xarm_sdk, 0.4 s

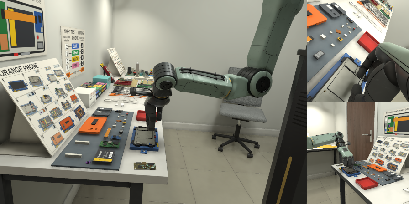R 297 357 41, -1 0 -100, 91 -41 0, 8, tips 22 36 129, 24 73 131, 8 52 90, -13 48 80. Base. Camera -387 771 376, 82 -50 -27, -50 -86 8
arm.set_servo_cartesian([297.3, 357.4, 41.0, -179.8, 0.2, 66.0])
arm.set_gripper_position(58)
arm.move_thumb(22.1, 35.9, 129.0)
arm.move_index(23.8, 73.4, 130.8)
arm.move_middle(8.1, 52.1, 89.5)
arm.move_ring(-13.4, 48.1, 79.5)
base.move(0.0, 0.0, 0.0)

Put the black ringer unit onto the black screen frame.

arm.set_servo_cartesian([313.8, 376.5, 44.6, -180.1, 0.2, 83.6])
arm.set_gripper_position(20)
arm.move_thumb(22.7, 38.7, 127.5)
arm.move_index(24.3, 70.3, 129.7)
arm.move_middle(8.1, 52.0, 89.9)
arm.move_ring(-13.4, 48.0, 79.4)
